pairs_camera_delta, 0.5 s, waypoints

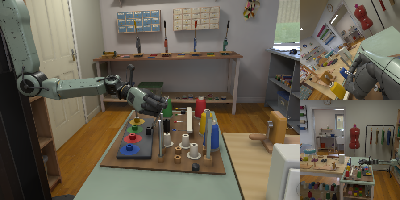R 69 17 827, 96 25 9, -1 35 -94, 0, tips 22 43 128, 24 68 131, 8 52 81, -13 50 73. Camera 1282, -4 -95 -31

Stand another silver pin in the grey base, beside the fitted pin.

position x=-36 y=-3 z=-5 rotation rx=-1.7 ry=-5.6 rz=+17.0 thumb thumb_x=+0 thumb_y=+2 thumb_z=-1 index index_x=+0 index_y=-2 index_z=-1 middle middle_x=+0 middle_y=+0 middle_z=+0 ring ring_x=+0 ring_y=+0 ring_z=+0
